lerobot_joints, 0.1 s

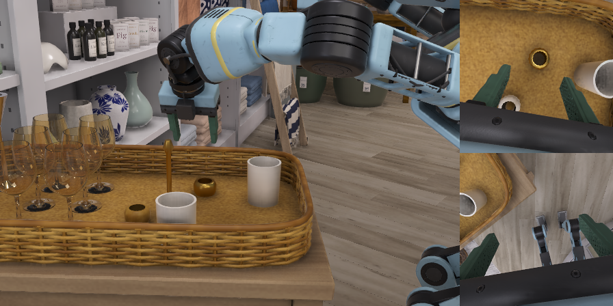R joints 157 0 -85 74 -62 102 -101, 469 63 310, 0 0 -100, 0 -100 0, 110. L joints -19 131 47 77 137 -68 116, 623 341 155, 11 -40 -91, -97 -26 0, 68. Torso joints 229. Camera 93 1291 483, 41 -86 -32, -90 -43 1
{"right_j1.pos": 157.0, "right_j2.pos": 0.2, "right_j3.pos": -85.0, "right_j4.pos": 74.5, "right_j5.pos": -62.5, "right_j6.pos": 101.9, "right_j7.pos": -101.5, "right_grip.pos": 100, "left_j1.pos": -19.5, "left_j2.pos": 130.7, "left_j3.pos": 47.4, "left_j4.pos": 76.7, "left_j5.pos": 136.8, "left_j6.pos": -67.7, "left_j7.pos": 116.0, "left_grip.pos": 62, "t1.pos": 229.5}

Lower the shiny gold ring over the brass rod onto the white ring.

{"right_j1.pos": 157.0, "right_j2.pos": 0.2, "right_j3.pos": -85.0, "right_j4.pos": 74.5, "right_j5.pos": -62.5, "right_j6.pos": 101.9, "right_j7.pos": -101.5, "right_grip.pos": 100, "left_j1.pos": -22.6, "left_j2.pos": 129.1, "left_j3.pos": 46.9, "left_j4.pos": 83.4, "left_j5.pos": 136.9, "left_j6.pos": -57.0, "left_j7.pos": 120.6, "left_grip.pos": 62, "t1.pos": 229.5}
